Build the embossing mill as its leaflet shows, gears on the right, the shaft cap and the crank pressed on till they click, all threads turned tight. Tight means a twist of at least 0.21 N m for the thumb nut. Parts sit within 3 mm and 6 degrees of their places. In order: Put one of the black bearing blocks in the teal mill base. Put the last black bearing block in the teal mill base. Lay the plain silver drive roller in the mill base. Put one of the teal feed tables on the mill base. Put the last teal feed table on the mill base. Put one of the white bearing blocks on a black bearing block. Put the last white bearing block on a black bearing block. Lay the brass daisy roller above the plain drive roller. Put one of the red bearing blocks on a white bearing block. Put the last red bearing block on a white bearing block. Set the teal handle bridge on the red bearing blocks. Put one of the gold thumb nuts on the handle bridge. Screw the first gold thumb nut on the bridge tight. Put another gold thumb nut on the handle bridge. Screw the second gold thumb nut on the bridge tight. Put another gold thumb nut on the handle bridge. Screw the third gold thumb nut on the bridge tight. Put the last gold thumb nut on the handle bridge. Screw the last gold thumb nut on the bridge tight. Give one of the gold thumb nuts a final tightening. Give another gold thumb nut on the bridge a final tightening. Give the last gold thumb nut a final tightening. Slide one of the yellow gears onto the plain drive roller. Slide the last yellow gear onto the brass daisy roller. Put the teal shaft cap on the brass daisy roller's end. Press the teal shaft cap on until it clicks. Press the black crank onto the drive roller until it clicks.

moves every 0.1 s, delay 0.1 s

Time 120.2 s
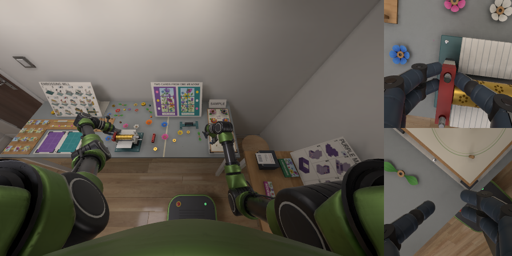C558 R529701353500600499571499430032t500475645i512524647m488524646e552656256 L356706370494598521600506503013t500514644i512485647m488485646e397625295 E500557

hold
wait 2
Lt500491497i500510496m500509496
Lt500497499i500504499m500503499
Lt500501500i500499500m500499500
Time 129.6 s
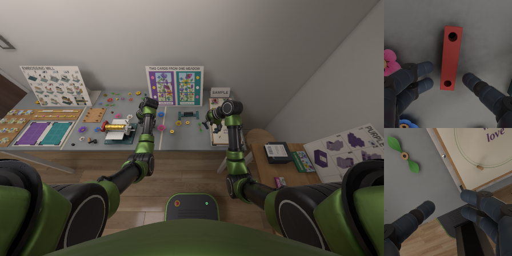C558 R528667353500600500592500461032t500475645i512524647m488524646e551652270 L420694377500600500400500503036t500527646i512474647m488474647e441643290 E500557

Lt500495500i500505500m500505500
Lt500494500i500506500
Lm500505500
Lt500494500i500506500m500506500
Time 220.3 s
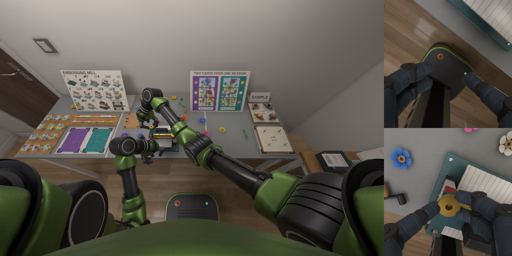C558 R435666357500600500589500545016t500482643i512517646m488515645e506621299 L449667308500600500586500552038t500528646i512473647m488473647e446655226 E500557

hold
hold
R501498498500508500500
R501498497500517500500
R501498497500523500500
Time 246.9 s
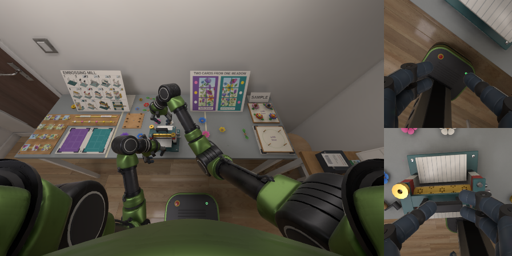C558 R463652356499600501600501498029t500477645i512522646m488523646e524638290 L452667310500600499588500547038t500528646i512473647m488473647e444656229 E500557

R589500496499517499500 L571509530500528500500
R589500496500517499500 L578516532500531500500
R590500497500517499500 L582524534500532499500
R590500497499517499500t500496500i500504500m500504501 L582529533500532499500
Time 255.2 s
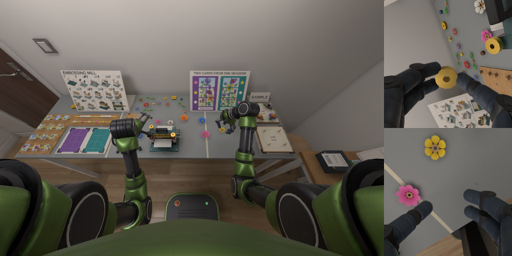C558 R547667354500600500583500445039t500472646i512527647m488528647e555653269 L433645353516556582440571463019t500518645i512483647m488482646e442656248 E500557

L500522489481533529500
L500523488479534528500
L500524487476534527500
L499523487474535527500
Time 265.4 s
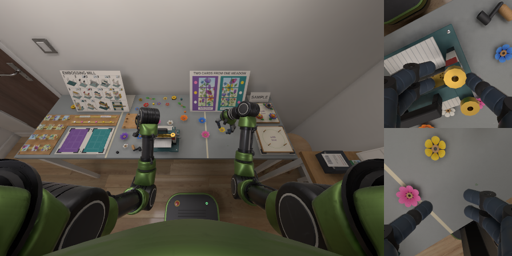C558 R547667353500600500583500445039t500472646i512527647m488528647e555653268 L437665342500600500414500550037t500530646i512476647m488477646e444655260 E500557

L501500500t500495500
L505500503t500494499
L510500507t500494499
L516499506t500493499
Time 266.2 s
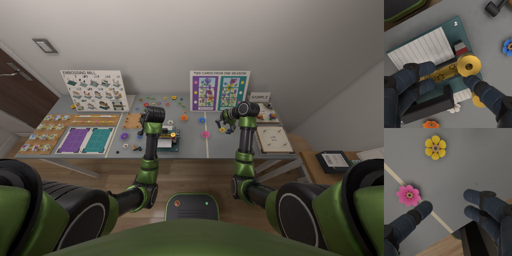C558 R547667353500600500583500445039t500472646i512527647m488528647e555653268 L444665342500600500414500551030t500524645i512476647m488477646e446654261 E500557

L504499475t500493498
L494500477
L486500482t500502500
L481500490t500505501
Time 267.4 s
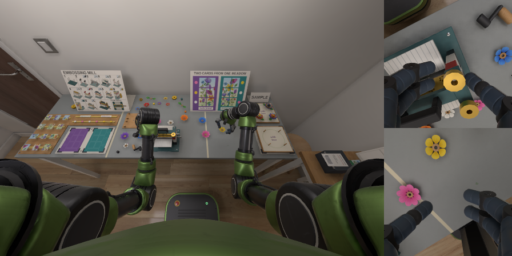C558 R547667354500600500583500445039t500472646i512527647m488528647e556653268 L438665343500600500413500550037t500530647i512476647m488477646e445655261 E500557

L521498502t500497499
L519498493t500495499
L516499487t500494499
L510500481t500493499
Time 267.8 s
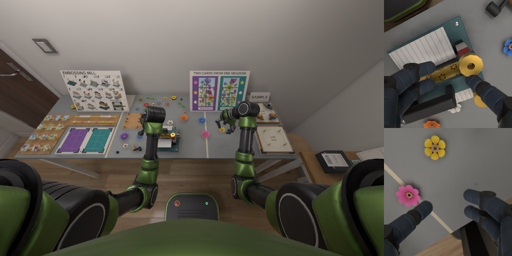C558 R547667353500600500583500445039t500472646i512527647m488528647e555653268 L444665343500600500414500551037t500530647i512476647m488477646e446654262 E500557

L503500476t500492498
L493500475t500493498
L485500479
L480500488
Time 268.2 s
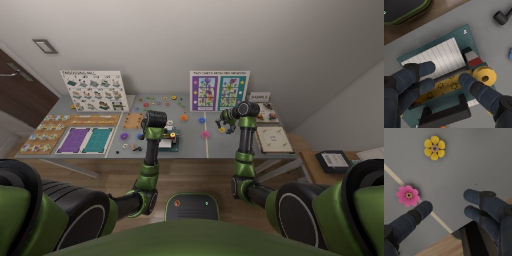C558 R547667353500600500583500445039t500472646i512527647m488528647e555653269 L443665336500600500414500551027t500521644i512476647m488477646e445656256 E500557

L479500498t500502501
L481500507t500504501
L484500513t500506502
L491500518t500509502
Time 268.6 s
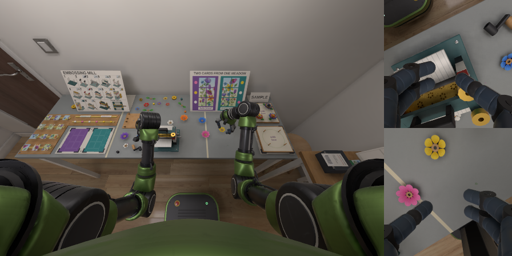C557 R547667354500600500583500445039t500472646i512527647m488528647e555653269 L437665338500600499413500550025t500518644i512476647m488477646e444656257 E500557

L498500521t500511503
L507499523t500510503
L514499520t500504501
L519499511
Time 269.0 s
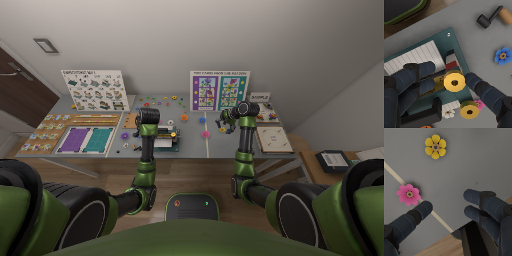C558 R547667354500600500583500445039t500472646i512527647m488528647e556653268 L438665343500600500413500550037t500530647i512476647m488477646e445655261 E500557

L521498502t500498499
L519498493t500495499
L516499486t500493499
L509500481t500493499
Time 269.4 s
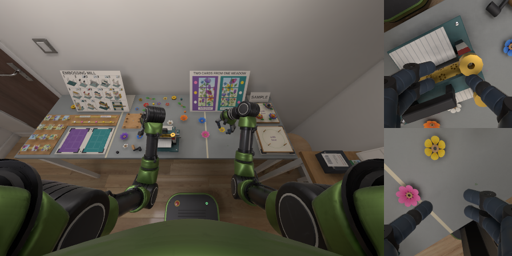C558 R547667353500600500583500445039t500472646i512527647m488528647e555653268 L444665343500600501414500551037t500530647i512476647m488477646e446654262 E500557

L503500477t500492498
L493500476t500494498
L485500479t500498499
L480500488
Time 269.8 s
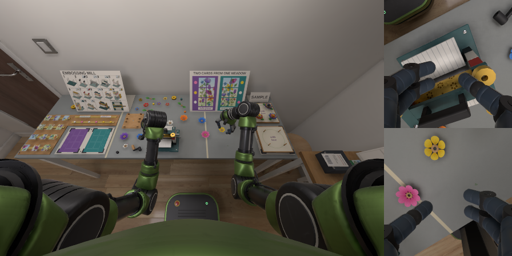C558 R547667353500600500583500445039t500472646i512527647m488528647e555653268 L443665337500600500414500551028t500521644i512476647m488477646e445656256 E500557

L479500497t500502501
L481500506t500504501
L485500513t500505502
L491500518t500508502
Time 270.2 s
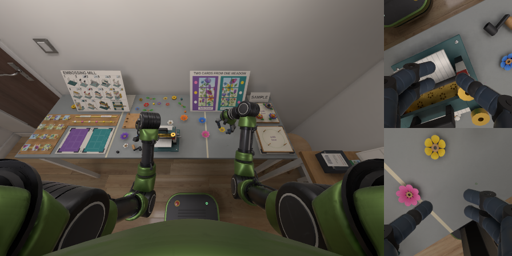C557 R547667354500600500583500445039t500472646i512527647m488528647e555653269 L437665338500600499413500550025t500518644i512476647m488477646e444656256 E500557

L497500521t500509502
L502499519t500510502
hold
hold
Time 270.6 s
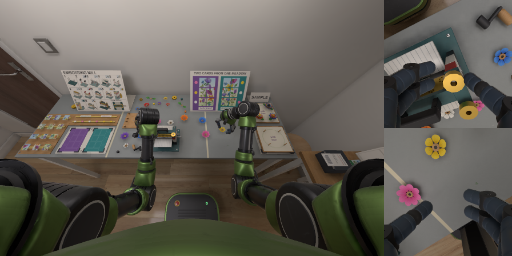C558 R547667354500600500583500445039t500472646i512527647m488528647e556653268 L437665342500600500413500550036t500529646i512476647m488477646e445655260 E500557

Lt500498500
Lt500496500
Lt500495499
L501500500t500494499
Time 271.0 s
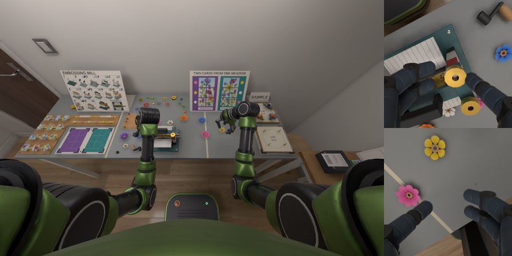C558 R547667353500600500583500445039t500472646i512527647m488528647e555653268 L437665342500600500414500550036t500529647i512476647m488477646e445655261 E500557

L503500503t500493498
L506500505
L509499505t500493498
L511499505
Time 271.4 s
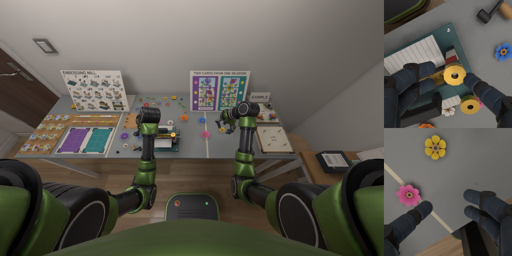C558 R547667353500600500583500445039t500472646i512527647m488528647e556653268 L438665344500600500414500550034t500527646i512476647m488477646e445655262 E500557

L513499503t500493498
L514499500t500492498
L513499497
L512499494t500493499
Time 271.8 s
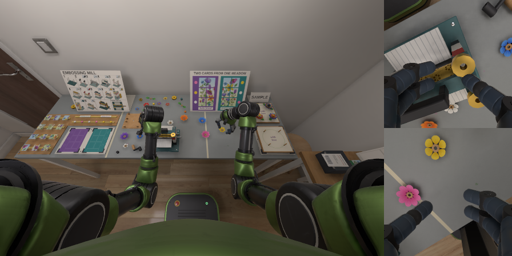C558 R547667353500600500583500445039t500472646i512527647m488528647e555653268 L442665345500600500414500551031t500525645i512476647m488477646e446654263 E500557

L511499491t500494499
L509499489
L506500488t500498500
L504500488t500502501
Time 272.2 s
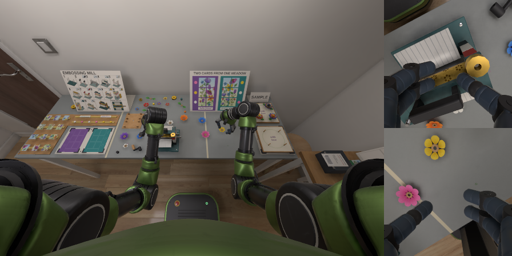C558 R547667353500600500583500445039t500472646i512527647m488528647e555653268 L445665342500600500414500550026t500519644i512476647m488477646e446655261 E500557

L501500487t500505501
L499499487
L496499488t500504501
L494499488t500504501
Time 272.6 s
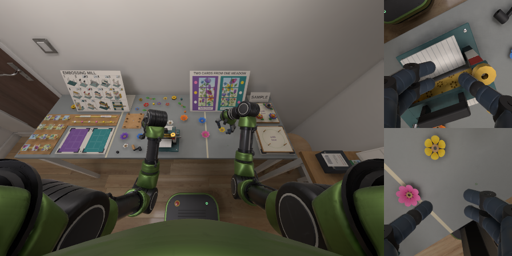C558 R547667353500600500583500445039t500472646i512527647m488528647e555653268 L445665338500600500414500550029t500523645i512476647m488477646e446655258 E500557

L491500490
L490500491t500503500
L488500494t500504501
L487500496
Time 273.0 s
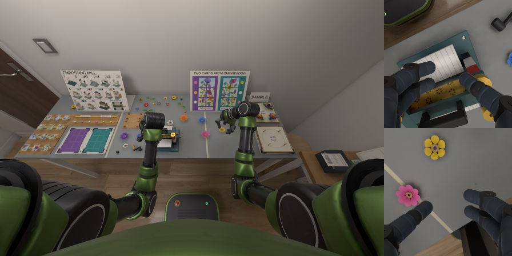C558 R547667353500600500583500445039t500472646i512527647m488528647e555653269 L442665336500600500414500550029t500522645i512476647m488477646e445656255 E500557

L486500499t500505501
L487500502t500505501
L488500505t500505501
L490500508t500506501
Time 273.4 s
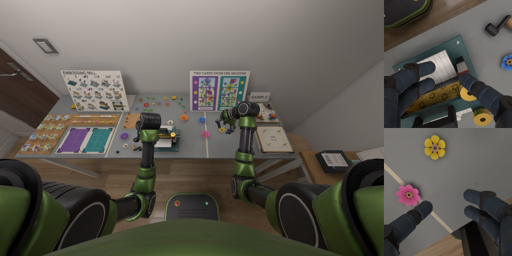C558 R547667354500600500583500445039t500472646i512527647m488528647e555653269 L438665336500600500414500550030t500524645i512476647m488477646e444656255 E500557

L492500510
L495500511
L497500512
L500499512t500501500
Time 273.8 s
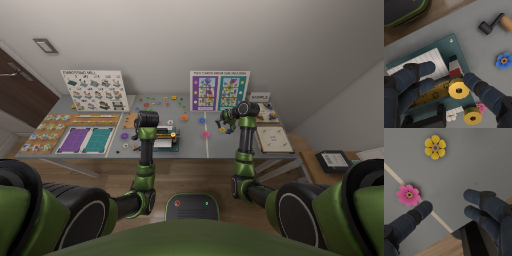C558 R547667354500600500583500445039t500472646i512527647m488528647e555653269 L436665339500600500413500550036t500529646i512476647m488477646e444655258 E500557

L503499512t500499500
L504499509
Lt500496499
hold
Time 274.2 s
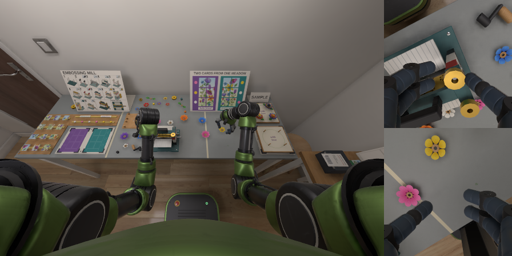C558 R547667353500600500583500445039t500472646i512527647m488528647e555653268 L437665342500600500414500550036t500529646i512476647m488477646e444655260 E500557

Lt500495499
Lt500494499
Lt500494499
L500499499t500493499
L497500501t500493499
L494501503t500497499i500505500m500504500
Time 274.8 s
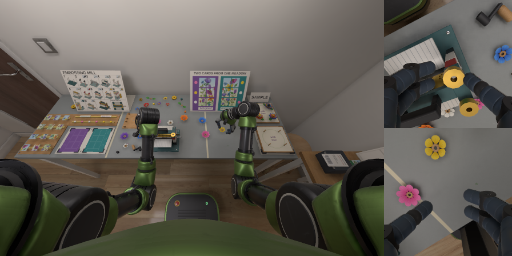C558 R547667353500600500583500445039t500472646i512527647m488528647e556653268 L436665343500600500414500550032t500526646i512476647m488477646e445655260 E500557

L494501503t500500499i500506499m500505500
Lt500502500i500506500
Li500506500m500505500
Li500505500m500505500
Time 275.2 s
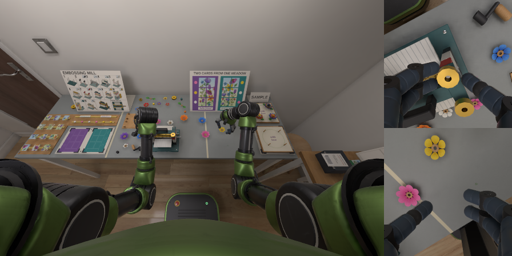C558 R547667353500600500583500445039t500472646i512527647m488528647e555653268 L435666343500600500414500550028t500526645i512482647m488481647e444655261 E500557

Li500501500m500502500
Lt500491498i500506498m500505498
Lt500480493i500514494m500513494
Lt500470486i500523489m500522490
Lt500473486i500524488m500523489
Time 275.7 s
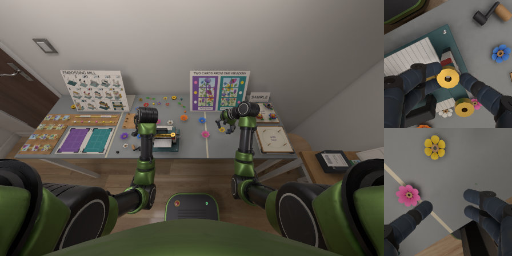C558 R547667353500600500583500445039t500472646i512527647m488528647e555653268 L435666343500600500414500550017t500519643i512485646m488485645e444655261 E500557

Lt500473486i500525488m500524489
Lt500474487
L500498499500502500500
L500498499500511500500
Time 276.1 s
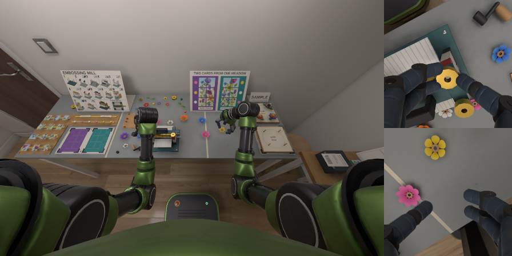C558 R547667353500600500583500445039t500472646i512527647m488528647e555653268 L435666343500600499414500551016t500518643i512486646m488485645e444655261 E500557

L499498499500522500500
L499498499501530500500
L499498499501532500500
L499498499501524500500
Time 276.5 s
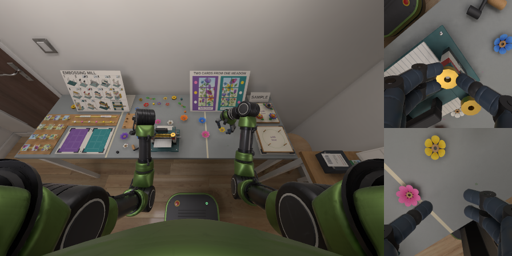C558 R547667353500600500583500445039t500472646i512527647m488528647e555653268 L435666343500600499434501575016t500518643i512486646m488485645e443655257 E500557

hold
hold
hold
hold
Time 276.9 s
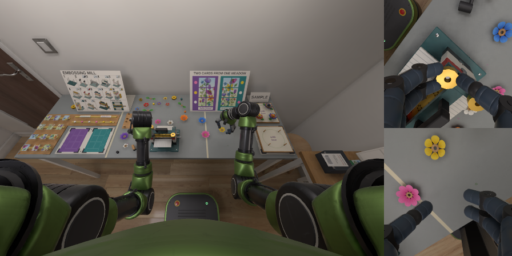C558 R547667353500600500583500445039t500472646i512527647m488528647e555653268 L435666343501600500440501580016t500518643i512486646m488485645e443656256 E500557

hold
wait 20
L499498499500509501500
L498498499500517500500
L498498499501523500500
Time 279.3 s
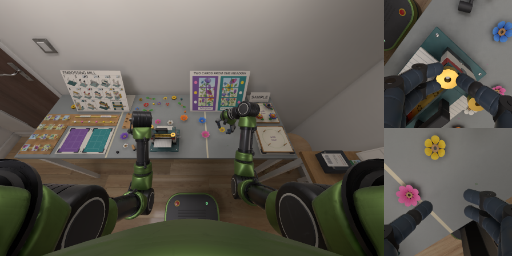C558 R547667353500600500583500445039t500472646i512527647m488528647e555653268 L435666343500600499444501583016t500518643i512486646m488485645e443656256 E500557

L498498499501524500500
L498498499501518500500
hold
hold
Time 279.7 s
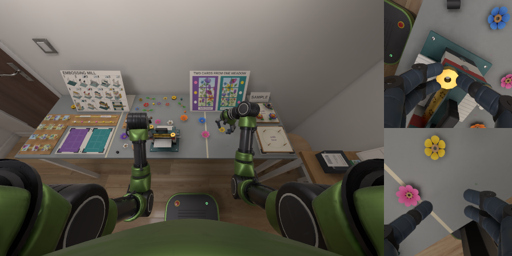C558 R547667353500600500583500445039t500472646i512527647m488528647e555653268 L435666343501600500466501594016t500518643i512486646m488485645e442656254 E500557

hold
Lt500475488i500525488m500524489
hold
Lt500487495i500513495m500513495
L500498500t500499500i500500501m500501500
Lt500501500i500499500m500499500
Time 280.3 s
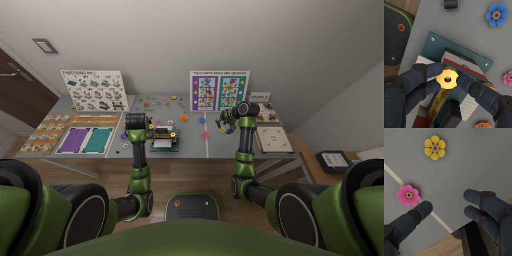C558 R547667353500600500583500445039t500472646i512527647m488528647e555653268 L435666343501600500466501594017t500519643i512485646m488485646e442656254 E500557

L500498500t500502500i500497500m500498500
L500499500500494500500t500502499i500498499m500498499
L500499499500484500500
L500500499500471500500
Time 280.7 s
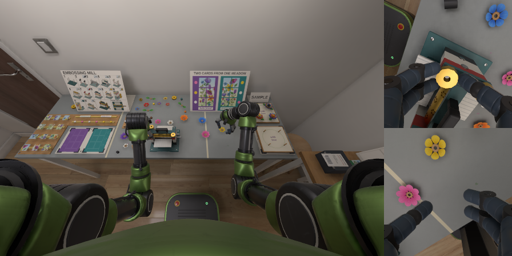C558 R547667353500600500583500445039t500472646i512527647m488528647e555653268 L435665344501600500457500590023t500522643i512482646m488481646e443656255 E500557

L500500499500458500500t500498500
L500500499500454501500t500497500
L500499499500456501500
L500499499500467501500t500506503i500499501m500502502
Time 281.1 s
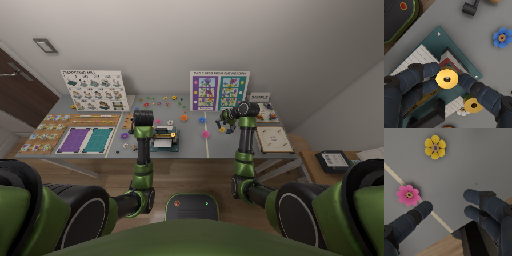C558 R547667353500600500583500445039t500472646i512527647m488528647e555653268 L435666344500600500423500564022t500521643i512482646m488481645e444655259 E500557

Lm500502501
L500499499500492500500t500498500i500504499m500502499
Lt500481493i500514495m500512495
L500499499t500470486i500523490m500521491
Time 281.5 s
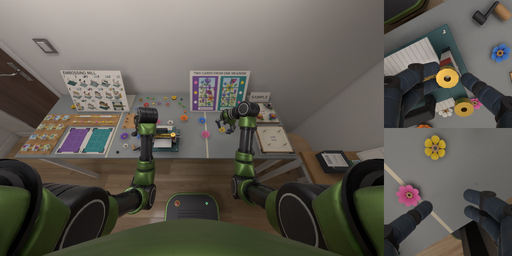C558 R547667353500600500583500445039t500472646i512527647m488528647e555653268 L435666344500600500414500550020t500520644i512484646m488483646e444655261 E500557

Lt500474487m500520491
Lt500480492i500517493m500517494
Lt500482493m500515494
L500498499500506500500m500516494
L500499499500517500500t500480492i500518493
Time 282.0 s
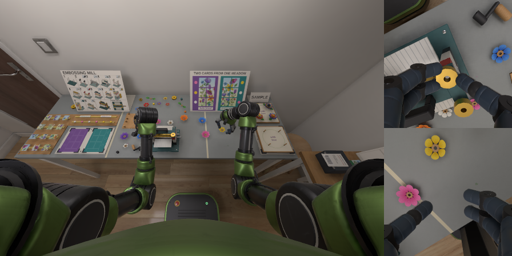C558 R547667353500600500583500445039t500472646i512527647m488528647e555653268 L435666343500600500414500550017t500518643i512485645m488484645e444655261 E500557

L499499499500527500500t500479491
L499499498500533500500m500517493
L499499498501529500500i500519492m500518493
Lt500476488i500522490m500520491
